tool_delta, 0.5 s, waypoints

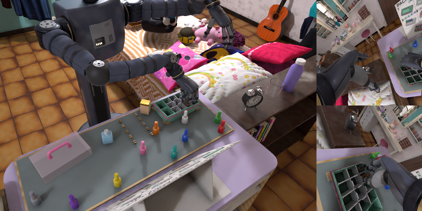R 162 748 847, 0 100 -7, 94 -2 -34, 11, tips 15 32 125, 24 58 125, 6 59 126, -10 42 56, -22 42 51. L 264 492 948, 0 100 0, -67 0 74, 96, tips 15 12 123, 21 -106 124, 4 -106 125, -13 -107 122, -28 -104 102. Base. Camera 831, 2 68 73, 100 -3 0

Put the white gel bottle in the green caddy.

R478503467501503500514t500495500i499509500m500508500r500498505l500498505 L500500500 B500500500
